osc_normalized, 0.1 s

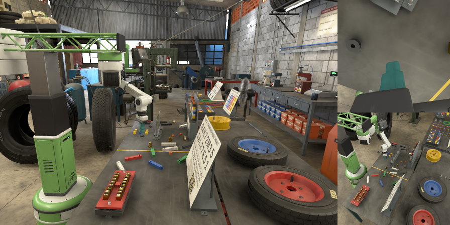R 483 166 79, 0 0 -100, 62 -79 0, 0. Base. Camera 749 -1231 588, -5 97 -25, 100 5 1

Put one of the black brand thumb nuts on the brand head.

[-0.009, 0.035, 0.000, 0.000, 0.000, 0.000, 0.19, 0.000, 0.000, 0.000]
